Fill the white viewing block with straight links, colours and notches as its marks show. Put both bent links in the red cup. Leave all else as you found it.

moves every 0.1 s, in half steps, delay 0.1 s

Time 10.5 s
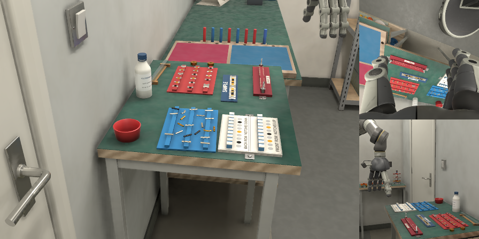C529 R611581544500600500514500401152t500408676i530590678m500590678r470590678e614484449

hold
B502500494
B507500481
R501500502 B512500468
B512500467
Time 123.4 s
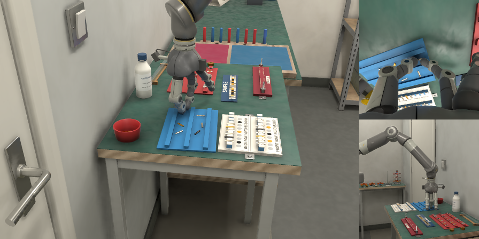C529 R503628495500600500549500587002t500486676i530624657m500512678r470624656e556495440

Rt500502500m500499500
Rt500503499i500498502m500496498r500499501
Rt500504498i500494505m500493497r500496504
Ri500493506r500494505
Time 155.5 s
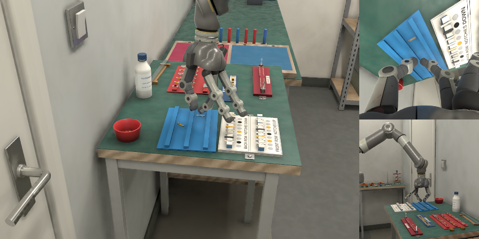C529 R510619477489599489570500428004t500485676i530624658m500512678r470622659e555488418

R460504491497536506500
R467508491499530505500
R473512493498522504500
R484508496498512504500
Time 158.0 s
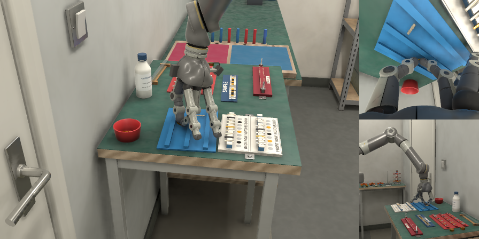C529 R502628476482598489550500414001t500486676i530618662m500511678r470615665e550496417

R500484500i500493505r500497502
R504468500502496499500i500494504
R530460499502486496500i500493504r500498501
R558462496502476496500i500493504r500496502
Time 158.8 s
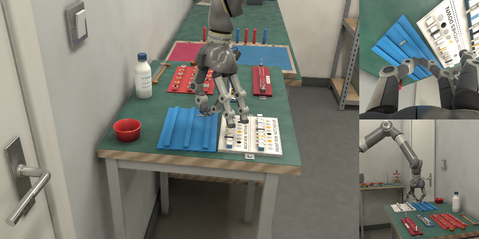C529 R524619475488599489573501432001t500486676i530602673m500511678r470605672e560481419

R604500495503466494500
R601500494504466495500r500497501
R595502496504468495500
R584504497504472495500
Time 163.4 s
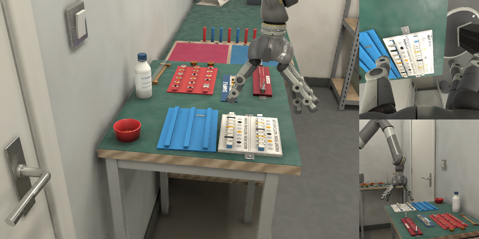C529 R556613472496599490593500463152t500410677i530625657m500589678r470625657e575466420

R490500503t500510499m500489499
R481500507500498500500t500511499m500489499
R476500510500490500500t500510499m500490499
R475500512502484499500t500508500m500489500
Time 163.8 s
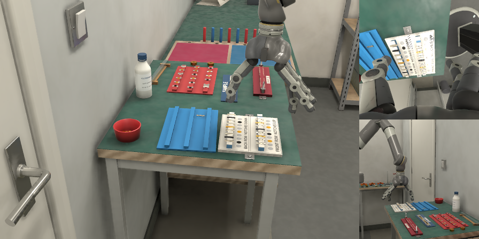C529 R553613473496599490593500464136t500419676i530625657m500578678r470625657e573468421

R477498511502478499500t500507500m500488500
R476498510502472499500t500507500m500488500
R476500510502472499500t500507499m500488500
R473500509502472499500t500507499m500488500
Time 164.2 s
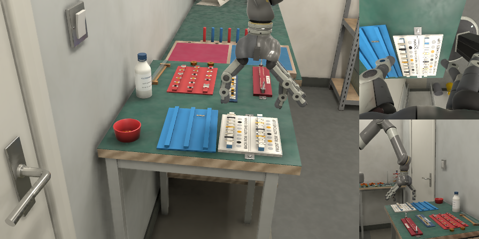C529 R547613475499600491598499482114t500427676i530625657m500564678r470625657e571470421

R474500511502472499500t500507499m500488500
R476500510502470499500t500508500m500488500
R476500510502470499500t500509500m500488495
R476500510502472499500t500510500m500488490
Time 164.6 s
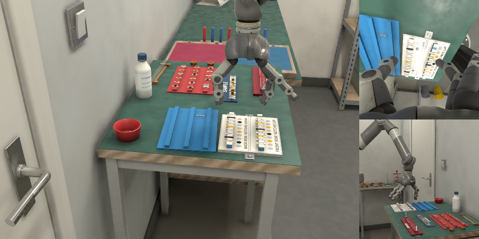C529 R542613478502600492600498505091t500435676i530625657m500550678r470625657e569472422

R476500510502472499500t500510500m500487483
R476500510502472499500t500510500m500488487
R476500510502472499500t500510499m500489492
R476500510502472499500t500512492m500490498
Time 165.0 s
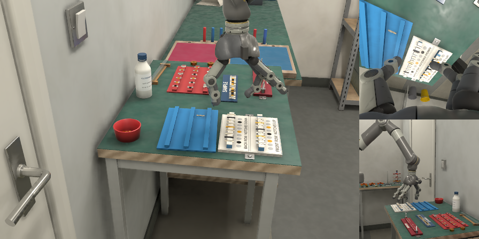C529 R537613480505600494596497526063t500446676i530625657m500533661r470625657e567474423

R476498510503472501500t500512488m500487500
R476498510503472501500t500513484m500488500
R476500510502472499500t500512488m500495500
R475502508502472499500t500509493m500496499
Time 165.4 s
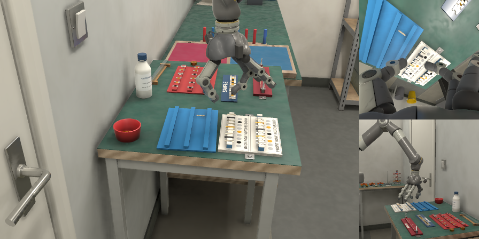C529 R531613482506600497588496547033t500463662i530625657m500519660r470625657e565476424

R476500510503472501500t500506498m500498500
R477498511503472501500t500505500
R476500510503472501500t500505501
R475500508503472501500t500507501
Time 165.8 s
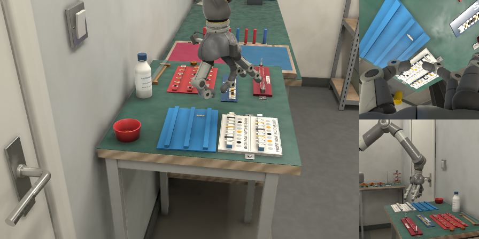C529 R526613484507600500576495565023t500471657i530625657m500517660r470625657e564478426

R476500510503470501500t500506500
R477502509503470501500t500506500
R478506510503472501500t500505500
R478508510503472501500t500500499m500499500
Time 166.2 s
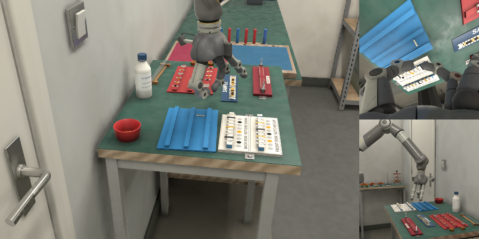C529 R520614486506600504559494580016t500477658i530625657m500517660r470625657e563479427

R479512508503472501500t500502498i500499501m500495497r500498502
R481516507501472502500t500503500i500499500m500500499r500501500
R485520506501472502500t500503499i500499501m500497498r500498501
R488522507504472502500t500505498i500496503m500493497r500496504
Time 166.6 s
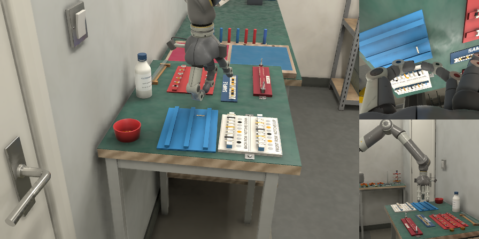C529 R516617488505600506540493591011t500480657i530623659m500515659r470625657e562482430

R492522502504472502500t500501500i500504496m500502501r500501499
R496524500501472502500t500500501i500503497
R498526501501478502500
R500524500501484502500
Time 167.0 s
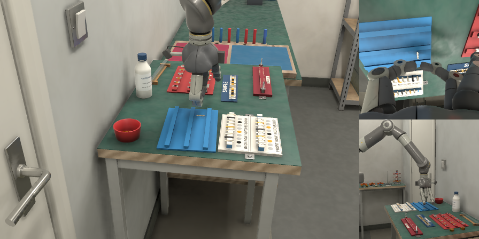C529 R514622489502600508520492598010t500482657i530624657m500515659r470624658e561484433

R499514498m500501501
hold
R501500502500500500500
hold
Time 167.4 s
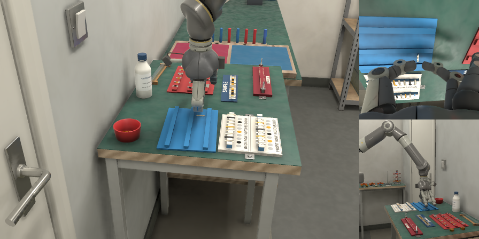C529 R514625489501600509515491598012t500482658i530624657m500517660r470625657e561485434

R500502500
R500516500
R500530500e494516513
R502534499
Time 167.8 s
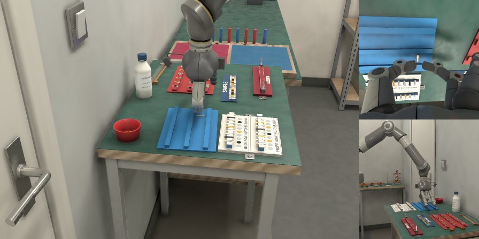C529 R514627489501600509515491598012t500482658i530624657m500517660r470625657e560487435

R500528500
R500518500
R500512500
R500506500
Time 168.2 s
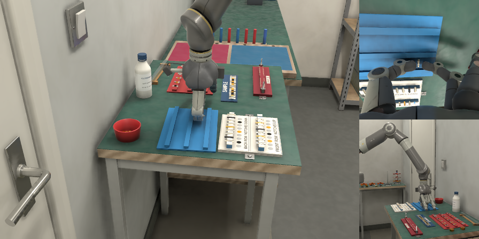C529 R514633489501600509515491598012t500482658i530624657m500517660r470625657e558489436

hold
hold
Rt500505500m500495500
hold
Rm500495500
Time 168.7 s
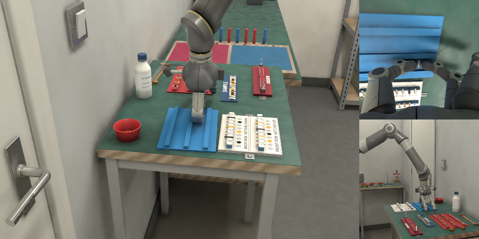C529 R514633489501600509515491598008t500483658i530624657m500515660r470625657e558489437

Rt500504500m500495500
Rm500495500
Rt500503501m500496500
Rt500504500
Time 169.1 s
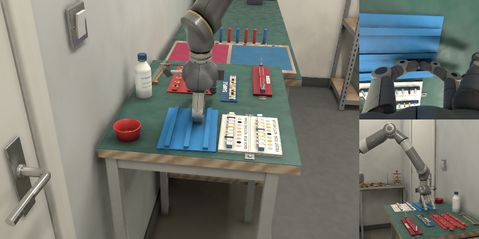C529 R514633489501600509515491598000t500487658i530624657m500509661r470625657e558489437

Rt500500499i500498502m500497498r500497502
Ri500493505r500495505
Rt500501498i500493506m500495497r500493506
Ri500492506r500492506
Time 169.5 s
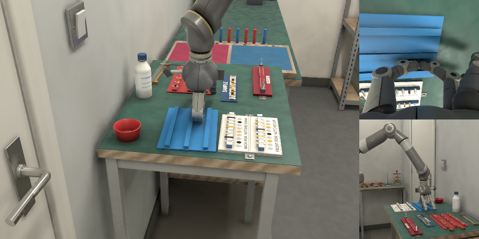C529 R514633489501600509515491598000t500487658i530620661m500508660r470622659e558489437

R500496500i500494504
R500486500i500494504r500495504
R500478500i500496503r500496503
R502476499
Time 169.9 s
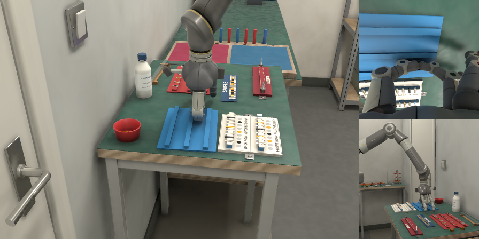C529 R514631489501600509515491598000t500487658i530612666m500508660r470614665e559488436

R502476499
R500476500
R500484500
R500494500
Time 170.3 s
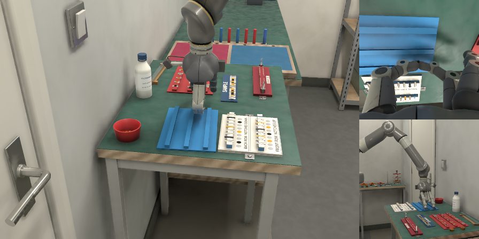C529 R514626489501600509515491598000t500487658i530611667m500508660r470611667e561485435

hold
hold
R506486499
R517476497
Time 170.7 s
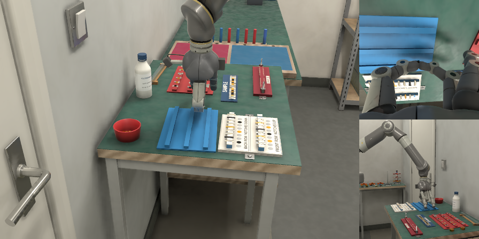C529 R515625489501600509515491598000t500487658i530611668m500508660r470611667e562484434

R542478492
R566488487497500499500
R583494484496500500500
R594498482
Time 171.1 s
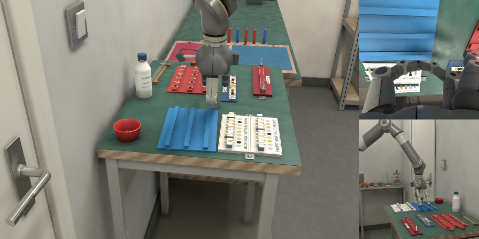C529 R528621486501600507515493599000t500487658i530611668m500508660r470611667e569476434

R598500482496502500500
R596502481
R588508484496500500500
R574514485
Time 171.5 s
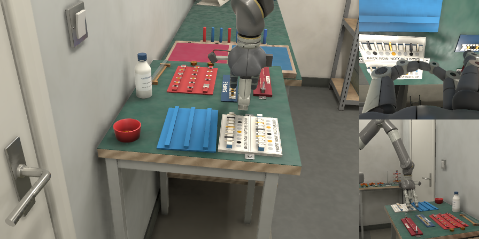C529 R548622482500600505515495599000t500487658i530611668m500508660r470611667e578468438

R549522492
R525528495
R511520498
hold
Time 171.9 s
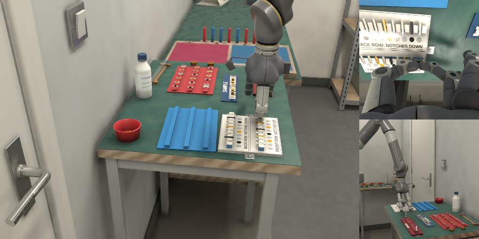C529 R556627481500600504515496599000t500487658i530611668m500508660r470611667e580469441

hold
hold
R497506499
R497512499
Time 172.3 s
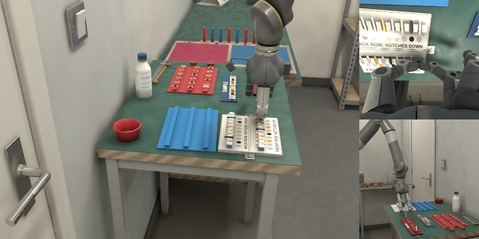C529 R556627481500600504515496599000t500487658i530611668m500508660r470611667e579469441

R498512501
R500508500
R502504499
hold
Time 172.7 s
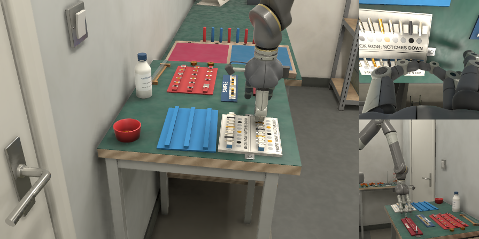C529 R555629481500600504515496599000t500487658i530611668m500508660r470611667e578471442

hold
hold
Rt500502499m500497499r500499500
Rt500501500m500499500
Rt500499500m500501500r500501500
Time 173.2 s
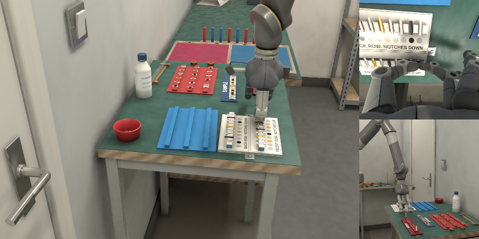C529 R556629481500600504515496599000t500487658i530611668m500508660r470610668e578471442

Rt500498500m500502500
Rt500496500m500503500
Rm500503500
Rr500499500
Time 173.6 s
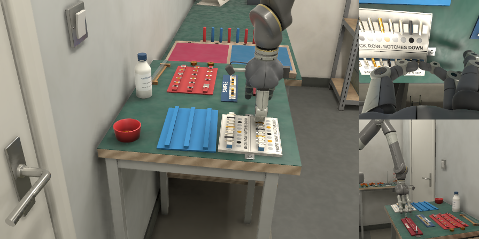C529 R556629481500600504515496599002t500485657i530611668m500510660r470612667e578471443

Rt500497501
hold
hold
R500488500t500498501
R500474500
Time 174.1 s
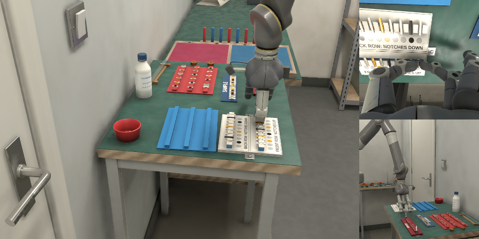C529 R556629481500600504515496599005t500484657i530611668m500512660r470611667e579470442

R500458500t500501500i500505496m500502499r500505497
R500444500i500509493m500502500r500509493
R500438500i500511492r500510492
R500442500i500508494r500508494
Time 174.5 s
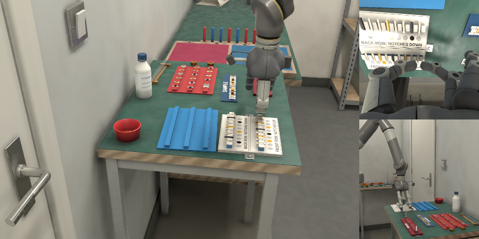C529 R556619481500600504515496599006t500484658i530617663m500513660r470617663e585463436

R499454498i500505496r500505496
R500468500r500503498
R500484500i500502498
Rr500501499
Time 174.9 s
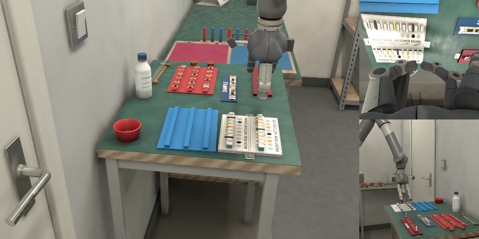C529 R556609481500600504515496599006t500484658i530623658m500513660r470624657e589459432

hold
hold
R512500497t500492500m500509500
R528498496t500485502m500515500
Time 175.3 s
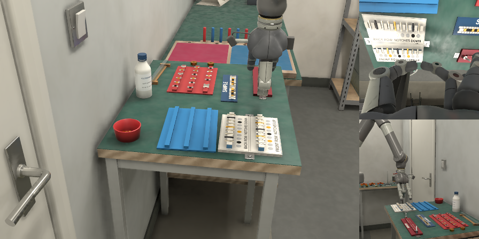C529 R556609481500600504515496599006t500484658i530624657m500514660r470624657e589459432

R547496493
R559496491t500491501
R563498489
R561498490t500499499
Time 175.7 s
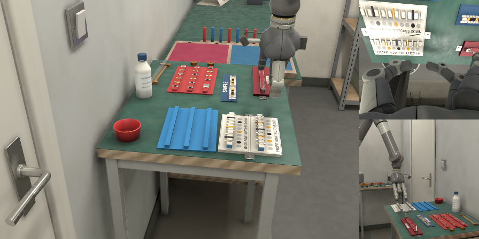C529 R567609479500600504515496599034t500470659i530625657m500528660r470625657e596456431

R551498491
R534498494
R517500497
hold
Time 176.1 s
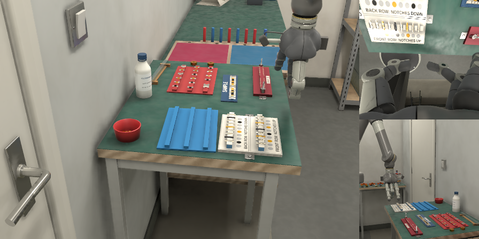C529 R576608478500600504515496599035t500470658i530625657m500528660r470625657e600454431

hold
hold
hold
hold
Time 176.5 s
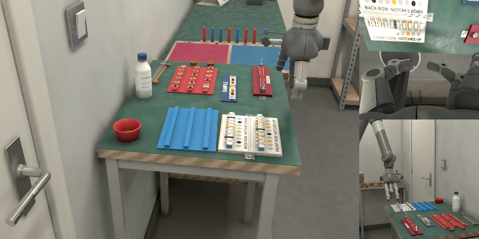C529 R576608478500600504515496599035t500470658i530625657m500528660r470625657e600454431

hold
hold
hold
hold
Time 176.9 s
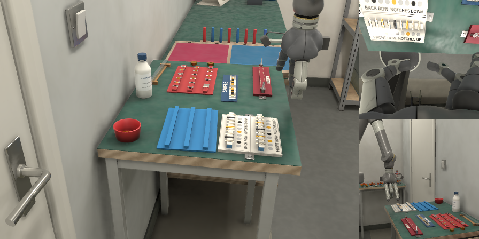C529 R576608478500600504515496599035t500470658i530625657m500528660r470625657e600454431

hold
hold
hold
hold
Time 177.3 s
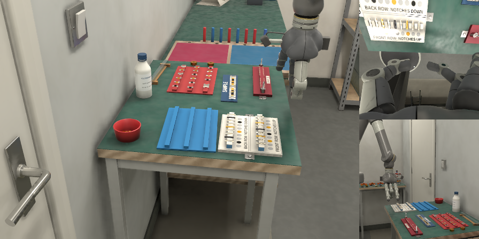C529 R576608478500600504515496599035t500470658i530625657m500528660r470625657e600454431

done
